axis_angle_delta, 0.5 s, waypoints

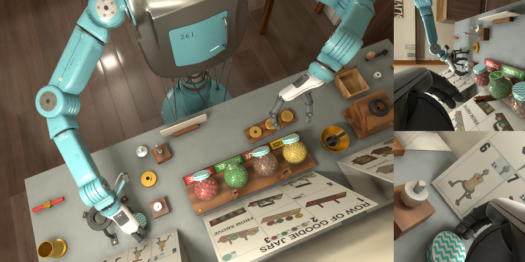R 580 -423 862, 0 0 -100, 97 23 0, 68, tips 15 5 124, 21 89 125, 5 88 125. L 522 120 1112, 62 -16 -77, 25 97 0, 69, tips 15 -5 125, 21 -88 126, 4 -88 125. Base. Camera 716 -198 1853, -34 8 -94, 37 93 -6

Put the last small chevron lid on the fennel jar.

right position: 0.0 0.1 -0.5; gripper: 5.8; thumb: 0.0 0.7 0.0; index: 0.0 -0.5 0.0; middle: 0.0 -0.5 0.0
left position: 0.0 0.0 0.0; gripper: 5.7; thumb: 0.0 -0.7 0.0; index: 0.0 0.8 0.0; middle: 0.0 0.8 0.0
